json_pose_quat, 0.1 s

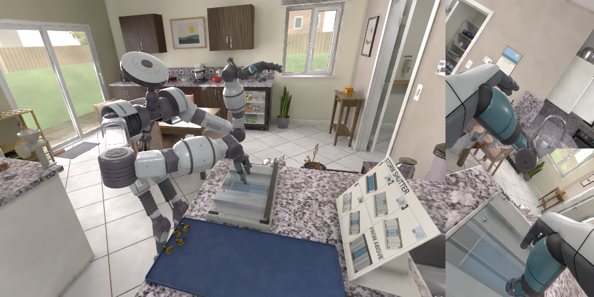R 689 47 103, 29 9 -95, -28 96 1, 47, tips 22 12 153, 21 104 154, 9 54 91. L 654 374 563, 90 -35 -24, -42 -85 -33, 119, tips 21 14 152, 30 -130 154, 6 -130 154. Base. Camera 1141 -798 731, -52 74 -44, 83 55 -5
{"right": {"position": [0.689, 0.047, 0.103], "rotation": [0.152, -0.141, 0.978, 0.025], "gripper": 0.047, "thumb": [0.022, 0.012, 0.153], "index": [0.021, 0.104, 0.154], "middle": [0.009, 0.054, 0.091]}, "left": {"position": [0.654, 0.374, 0.563], "rotation": [0.008, 0.738, -0.275, 0.616], "gripper": 0.119, "thumb": [0.021, 0.014, 0.152], "index": [0.030, -0.130, 0.154], "middle": [0.006, -0.130, 0.154]}, "base": [0.000, 0.000, 0.000]}

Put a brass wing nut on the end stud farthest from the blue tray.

{"right": {"position": [0.689, 0.047, 0.111], "rotation": [0.129, -0.141, 0.981, 0.020], "middle": [0.009, 0.054, 0.092]}, "left": {"position": [0.654, 0.373, 0.563]}}
